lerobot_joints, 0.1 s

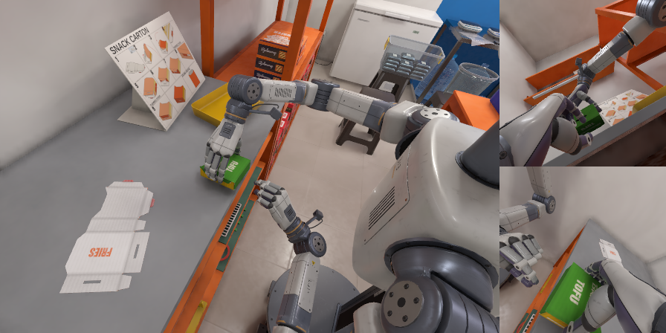R joints 73 32 -67 98 96 -73 -31, 504 -26 65, 0 -1 -100, -3 100 -1, 96, tips 16 -14 122, 21 98 125, 4 98 126, -13 99 122, -27 94 108. L joints 15 22 -82 112 -99 -73 96, 404 -43 14, 96 -20 -18, -18 3 -98, 11, tips 15 -29 125, 15 -65 126, 6 -43 75, -10 -40 66, -22 -39 59. Torso joints 562. Base. Camera 282 397 579, 24 -65 -72, -88 -45 11
{"right_j1.pos": 72.9, "right_j2.pos": 32.4, "right_j3.pos": -67.3, "right_j4.pos": 98.1, "right_j5.pos": 95.9, "right_j6.pos": -73.2, "right_j7.pos": -31.0, "right_grip.pos": 100, "right_thumb_x.pos": 16.0, "right_thumb_y.pos": -13.6, "right_thumb_z.pos": 122.1, "right_index_x.pos": 21.0, "right_index_y.pos": 98.5, "right_index_z.pos": 124.9, "right_middle_x.pos": 4.1, "right_middle_y.pos": 98.3, "right_middle_z.pos": 126.2, "right_ring_x.pos": -12.9, "right_ring_y.pos": 98.6, "right_ring_z.pos": 122.2, "right_little_x.pos": -27.2, "right_little_y.pos": 93.5, "right_little_z.pos": 107.6, "left_j1.pos": 15.4, "left_j2.pos": 21.7, "left_j3.pos": -82.5, "left_j4.pos": 112.3, "left_j5.pos": -98.8, "left_j6.pos": -72.6, "left_j7.pos": 96.1, "left_grip.pos": 11, "left_thumb_x.pos": 15.2, "left_thumb_y.pos": -28.5, "left_thumb_z.pos": 124.7, "left_index_x.pos": 14.9, "left_index_y.pos": -64.9, "left_index_z.pos": 125.5, "left_middle_x.pos": 5.9, "left_middle_y.pos": -43.2, "left_middle_z.pos": 74.7, "left_ring_x.pos": -10.5, "left_ring_y.pos": -39.9, "left_ring_z.pos": 65.9, "left_little_x.pos": -21.6, "left_little_y.pos": -39.1, "left_little_z.pos": 59.3, "t1.pos": 562.4, "forward.pos": 0.0, "left.pos": 0.0, "turn_left.pos": 0.0}

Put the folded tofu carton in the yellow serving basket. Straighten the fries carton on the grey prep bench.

{"right_j1.pos": 73.7, "right_j2.pos": 37.7, "right_j3.pos": -65.6, "right_j4.pos": 99.5, "right_j5.pos": 95.0, "right_j6.pos": -72.4, "right_j7.pos": -25.3, "right_grip.pos": 85, "right_thumb_x.pos": 13.9, "right_thumb_y.pos": -3.2, "right_thumb_z.pos": 123.1, "right_index_x.pos": 21.5, "right_index_y.pos": 81.7, "right_index_z.pos": 126.9, "right_middle_x.pos": 3.8, "right_middle_y.pos": 92.5, "right_middle_z.pos": 126.9, "right_ring_x.pos": -12.7, "right_ring_y.pos": 95.1, "right_ring_z.pos": 122.3, "right_little_x.pos": -27.2, "right_little_y.pos": 94.5, "right_little_z.pos": 107.8, "left_j1.pos": 13.7, "left_j2.pos": 19.8, "left_j3.pos": -77.9, "left_j4.pos": 118.0, "left_j5.pos": -89.3, "left_j6.pos": -71.7, "left_j7.pos": 84.4, "left_grip.pos": 11, "left_thumb_x.pos": 15.0, "left_thumb_y.pos": -27.9, "left_thumb_z.pos": 124.6, "left_index_x.pos": 14.6, "left_index_y.pos": -64.8, "left_index_z.pos": 125.6, "left_middle_x.pos": 5.8, "left_middle_y.pos": -43.2, "left_middle_z.pos": 74.8, "left_ring_x.pos": -10.6, "left_ring_y.pos": -40.0, "left_ring_z.pos": 65.9, "left_little_x.pos": -21.4, "left_little_y.pos": -39.2, "left_little_z.pos": 59.3, "t1.pos": 563.0, "forward.pos": 0.0, "left.pos": 0.0, "turn_left.pos": 0.0}
